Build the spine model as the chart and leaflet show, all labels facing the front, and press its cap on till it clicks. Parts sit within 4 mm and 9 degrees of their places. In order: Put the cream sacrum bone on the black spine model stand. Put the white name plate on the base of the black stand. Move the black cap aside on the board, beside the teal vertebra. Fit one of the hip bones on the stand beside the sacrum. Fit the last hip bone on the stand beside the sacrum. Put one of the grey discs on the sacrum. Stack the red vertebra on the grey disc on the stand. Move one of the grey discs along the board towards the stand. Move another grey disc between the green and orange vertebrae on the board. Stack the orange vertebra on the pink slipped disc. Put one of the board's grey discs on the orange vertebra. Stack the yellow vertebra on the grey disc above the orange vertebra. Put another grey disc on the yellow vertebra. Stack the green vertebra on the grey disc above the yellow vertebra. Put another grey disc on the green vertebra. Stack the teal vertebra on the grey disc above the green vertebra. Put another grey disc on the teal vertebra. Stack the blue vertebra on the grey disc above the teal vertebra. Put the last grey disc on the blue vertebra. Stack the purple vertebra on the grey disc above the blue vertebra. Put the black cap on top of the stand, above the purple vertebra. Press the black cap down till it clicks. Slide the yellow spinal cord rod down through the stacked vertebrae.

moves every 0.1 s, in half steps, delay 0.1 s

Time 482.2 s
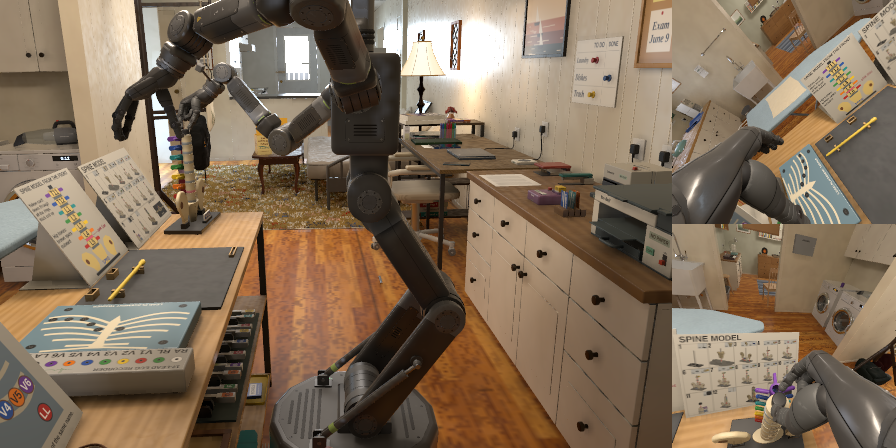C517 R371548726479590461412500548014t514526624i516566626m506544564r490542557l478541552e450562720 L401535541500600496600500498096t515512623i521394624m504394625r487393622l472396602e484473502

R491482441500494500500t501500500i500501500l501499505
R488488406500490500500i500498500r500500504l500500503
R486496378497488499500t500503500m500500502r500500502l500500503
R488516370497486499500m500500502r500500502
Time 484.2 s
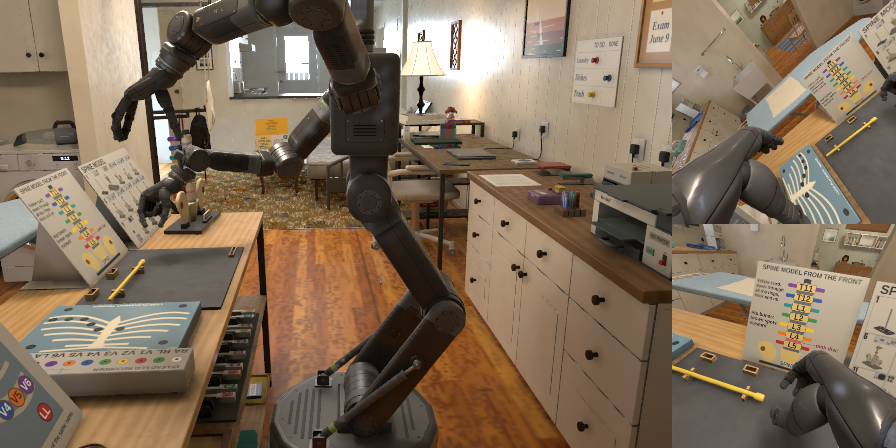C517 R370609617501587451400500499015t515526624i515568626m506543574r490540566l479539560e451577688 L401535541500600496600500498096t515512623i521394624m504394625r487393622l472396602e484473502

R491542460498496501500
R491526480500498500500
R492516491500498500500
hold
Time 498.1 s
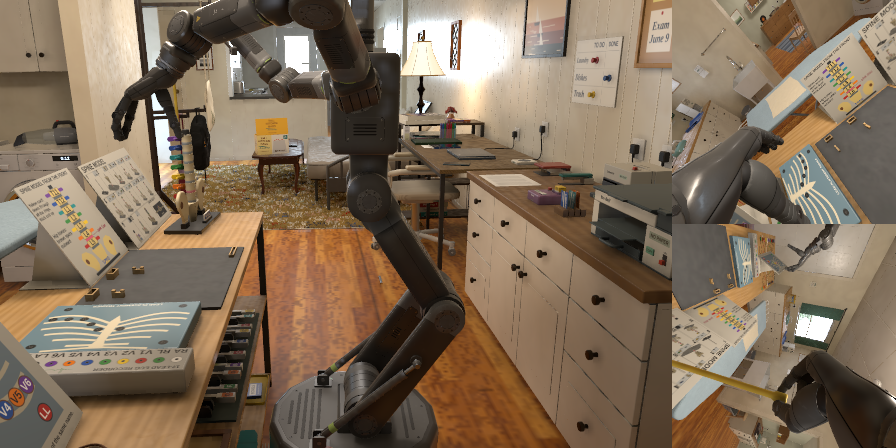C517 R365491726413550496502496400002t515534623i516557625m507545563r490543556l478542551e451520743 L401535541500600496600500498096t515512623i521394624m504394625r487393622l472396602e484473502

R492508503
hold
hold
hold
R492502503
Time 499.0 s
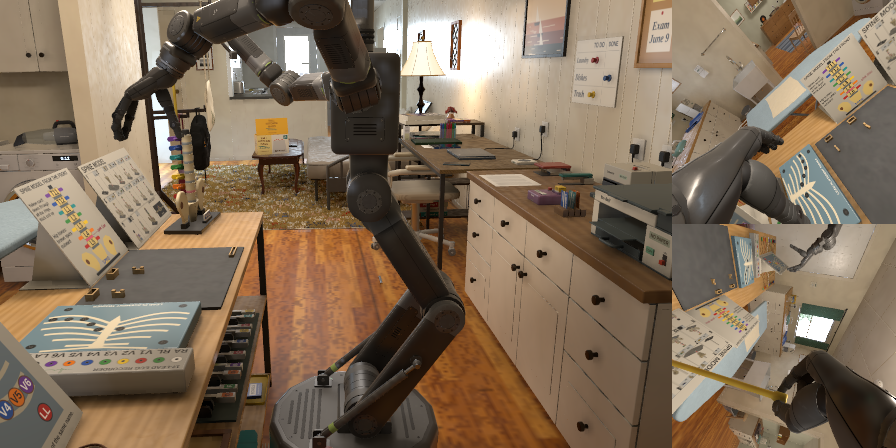C517 R365495725413550496502496400002t515534623i516557625m507545563r490543556l478542551e451522743 L401535541500600496600500498096t515512623i521394624m504394625r487393622l472396602e484473502

R493544505
R493552505
R493554505
R492550503
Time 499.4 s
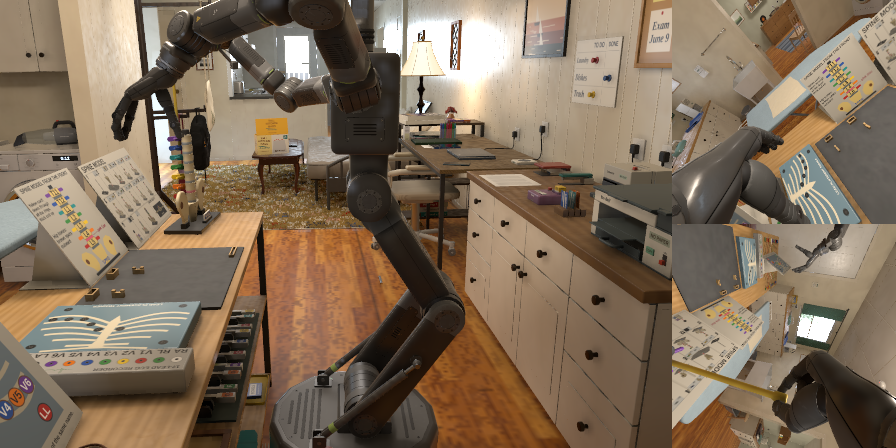C517 R365506726413550496502496400002t515534623i516557625m507545563r490543556l478542551e455529745 L401535541500600496600500498096t515512623i521394624m504394625r487393622l472396602e484473502

R492542503
R492526506t506532485
R493514505
R493506505
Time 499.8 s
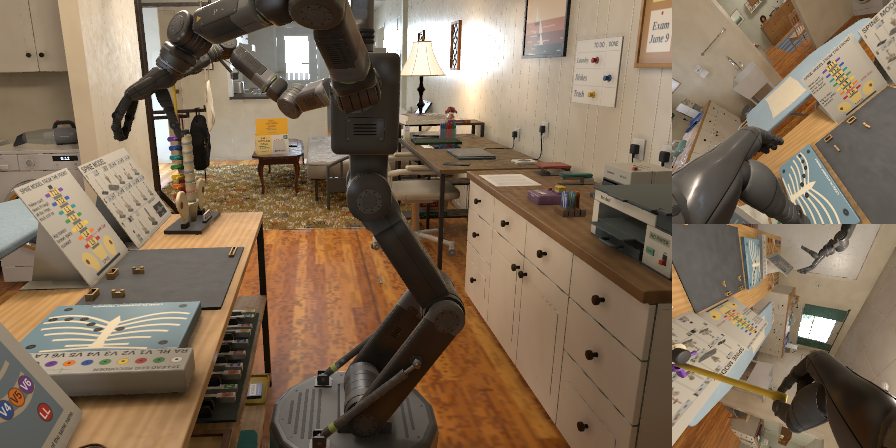C517 R365510726413550496502496400002t516534623i516557625m507545563r490543556l478542551e457533745 L401535541500600496600500498096t515512623i521394624m504394625r487393622l472396602e484473502

hold
hold
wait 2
R491500504
R491500504498500501500
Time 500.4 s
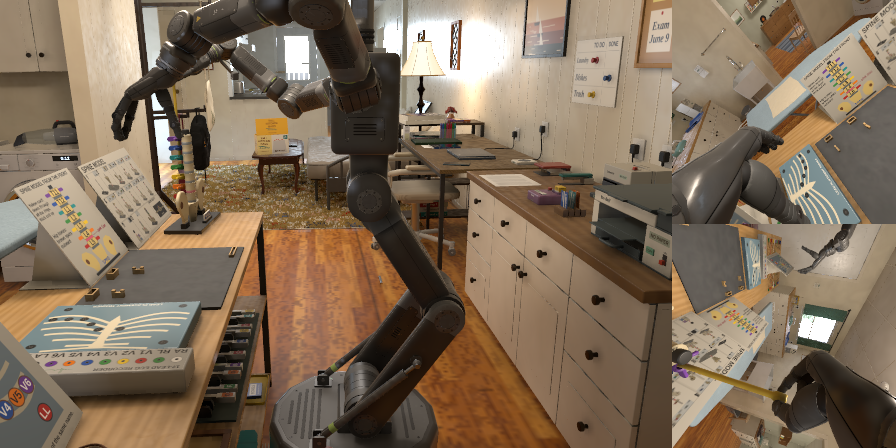C517 R365510726413550496502496400002t516534623i516557625m507545563r490543556l478542551e457533745 L401535541500600496600500498096t515512623i521394624m504394625r487393622l472396602e484473502

hold
hold
hold
R492508506
R492518506
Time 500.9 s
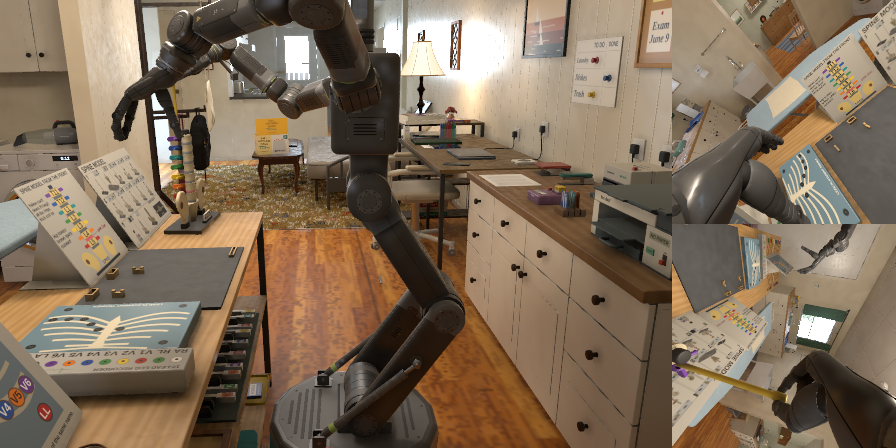C517 R365511726413550496502496400002t516534623i516557625m507545563r490543556l478542551e457533745 L401535541500600496600500498096t515512623i521394624m504394625r487393622l472396602e484473502

R493538505
R493558505
R493570505
R492574506e567534529
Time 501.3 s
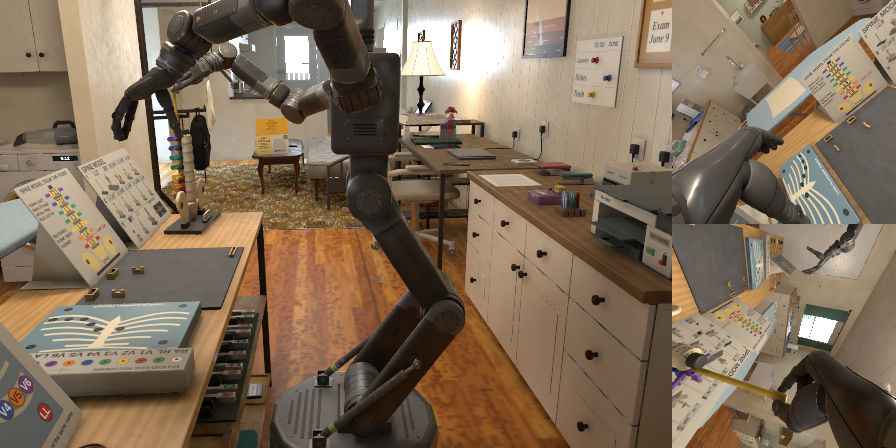C517 R365524726413550496502496400002t516534623i516557625m507545563r490543556l478542551e461539746 L401535541500600496600500498096t515512623i521394624m504394625r487393622l472396602e484473502

R492578506e567530529
R493578505
R495578506
R495576506
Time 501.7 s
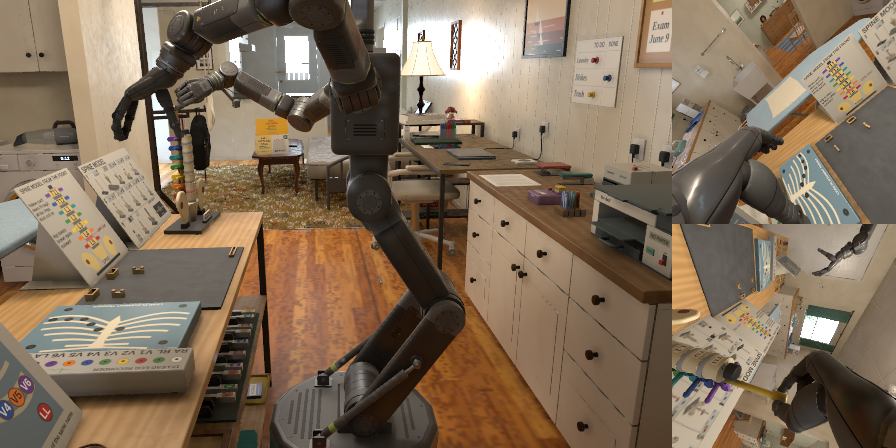C517 R365538726413549496502496400002t516534623i516557625m507545563r490543556l478542551e466546747 L401535541500600496600500498096t515512623i521394624m504394625r487393622l472396602e484473502

R493570505
R493556505
R492538506
R492522506
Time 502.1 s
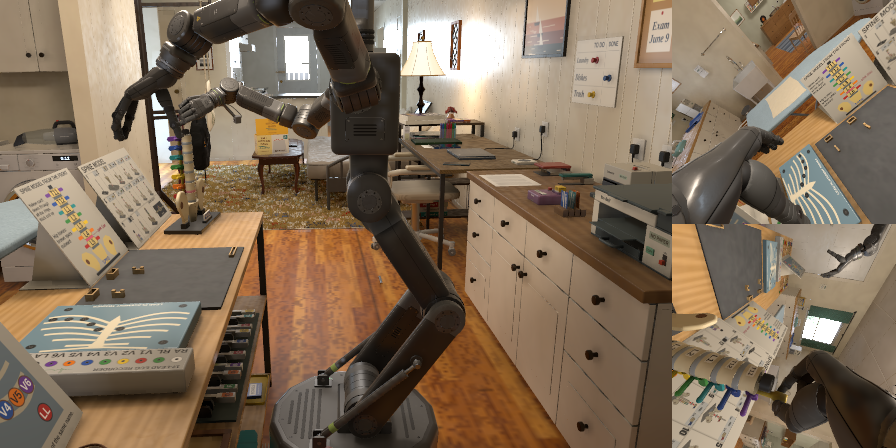C517 R365549726413549496502495400002t516534623i516557625m507545563r490543556l478542551e469551746 L401535541500600496600500498096t515512623i521394624m504394625r487393622l472396602e484473502

hold
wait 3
Rt504525490i504476489
R493502505t501509497i501492497
Rt500499500i500501500
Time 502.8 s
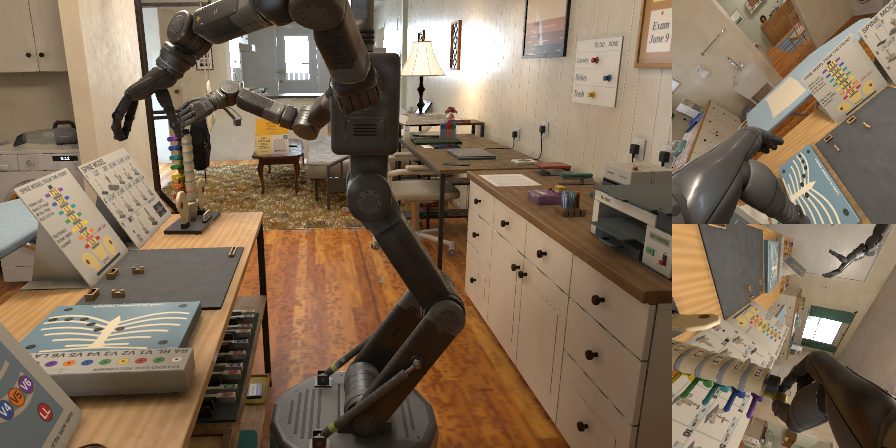C517 R365550726413550496502495400003t516534623i516558625m507545563r490543556l478542551e469552745 L401535541500600496600500498096t515512623i521394624m504394625r487393622l472396602e484473502

R495500506t500499500
R500498507t500498500i500501500
R509490506t500498500i499501500
R532474507t500495500i499506500m500500502r500499501l500499501
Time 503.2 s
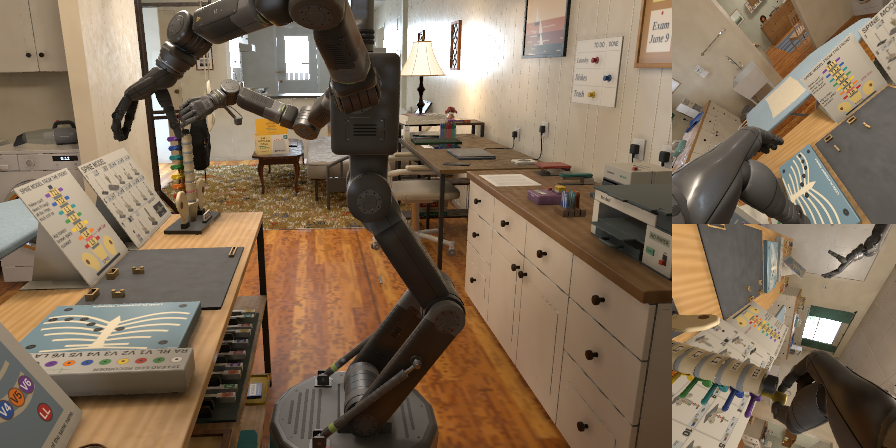C517 R367547726413550496502495400007t516531624i516560625m507545563r490543556l478542551e470551746 L401535541500600496600500498096t515512623i521394624m504394625r487393622l472396602e484473502

R555454508t500489500i499512499m500501504r501497503
R567438509t500485501i500517500m500499506r500498506l500499504
R565432506t500489500i500513500m500497506l501499504
R547444504t500494500m500498507r500500503l501499506
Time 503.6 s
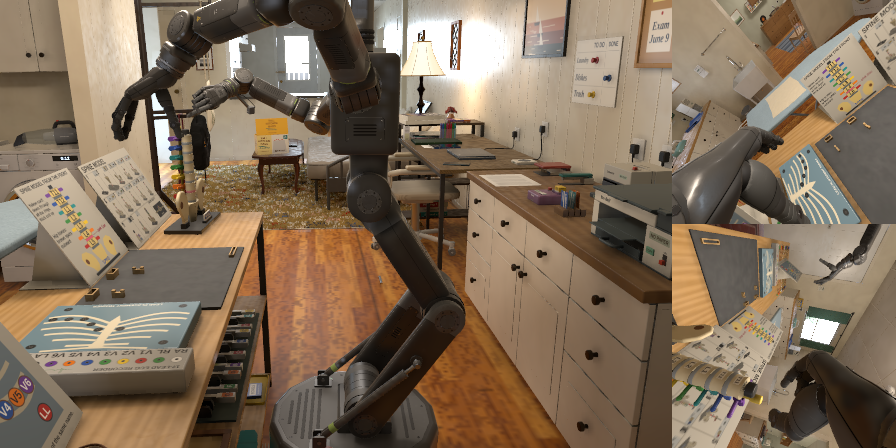C517 R383534727413549496502496400028t515517624i515577625m507543570r490540561l478540555e482546754 L401534541500600496600500498096t515512623i521394624m504394625r487393622l472396602e484473502

R526462502r500500502
R507480503r500500502l501499504
R495492503r500500502l500500502
Rr500500502
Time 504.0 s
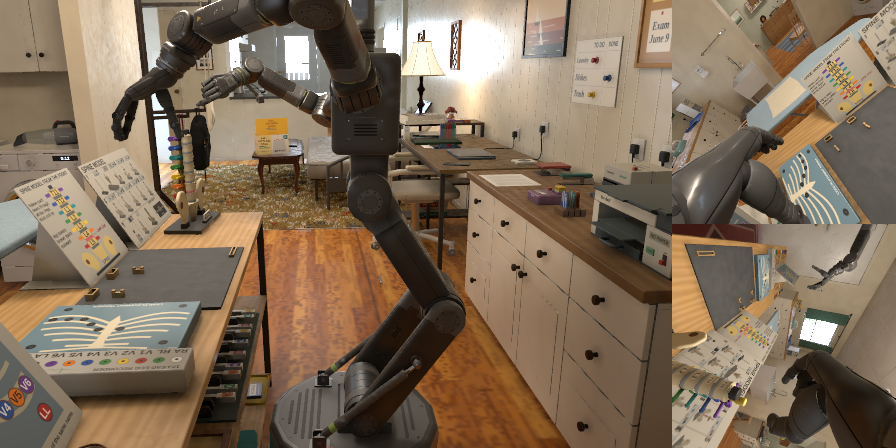C517 R386530727413549496502496400030t515516624i515578625m507543574r490540564l479539559e486542757 L401535541500600496600500498096t515512623i521394624m504394625r487393622l472396602e483473502

Rr500500502l500500501
Rr500500502
hold
R490502502
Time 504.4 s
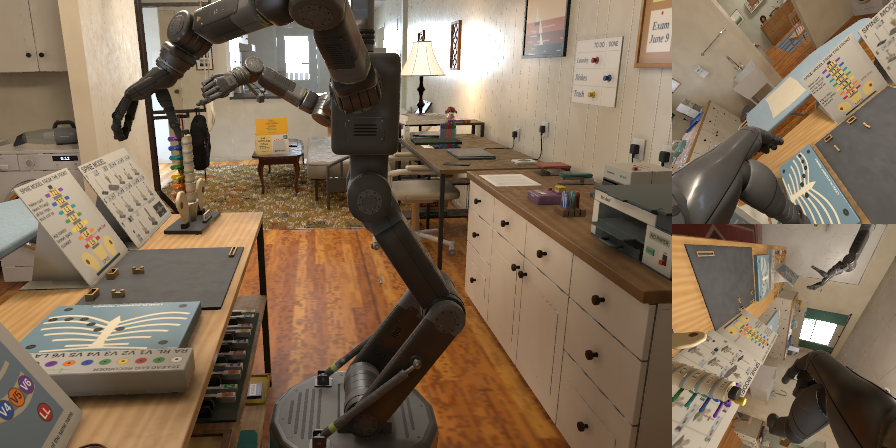C517 R386530727413549496502496400030t515516624i515578625m507543574r490540566l479539560e486542757 L401535541500600496600500498096t515512623i521394624m504394625r487393622l472396602e484473502

hold
hold
hold
hold
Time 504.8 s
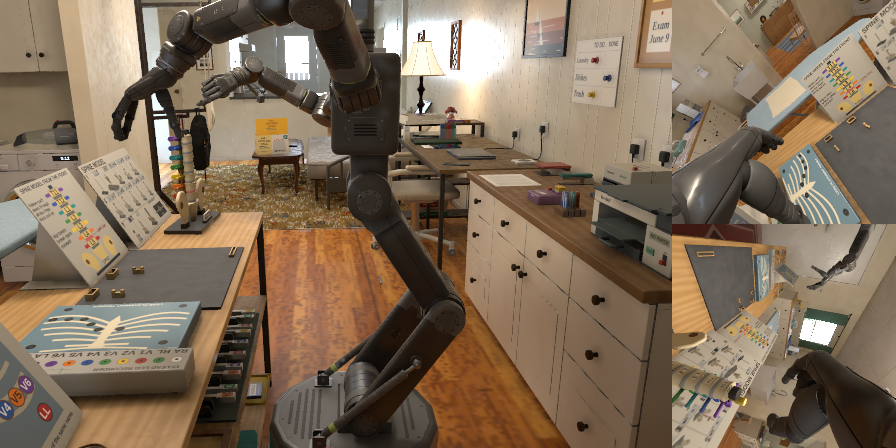C517 R386530727413549496502496400030t515516624i515578625m507543574r490540566l479539560e486542757 L401535541500600496600500498096t515512623i521394624m504394625r487393622l472396602e484473502

done
